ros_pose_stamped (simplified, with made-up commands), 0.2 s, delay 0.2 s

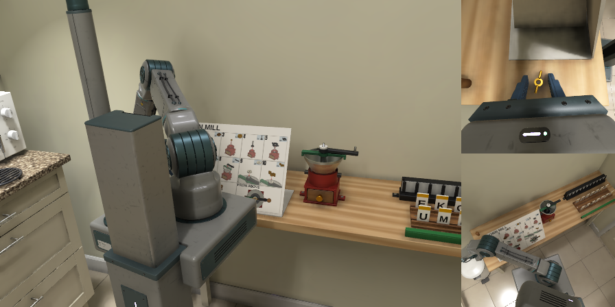R 391 366 21, 13 -56 -82, -97 -25 1, 41. Base. Camera -681 -590 727, 78 49 -39, 51 -86 -6
pose: {position: {x: 0.3907, y: 0.3657, z: 0.0208}, orientation: {x: 0.754, y: -0.583, z: 0.235, w: 0.190}}
gripper: {position: 0.0407}
base: {forward: 0.0000, left: 0.0000, turn_left: 0.000}

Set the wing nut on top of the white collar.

pose: {position: {x: 0.3914, y: 0.3658, z: 0.0201}, orientation: {x: 0.754, y: -0.585, z: 0.236, w: 0.186}}
gripper: {position: 0.0007}
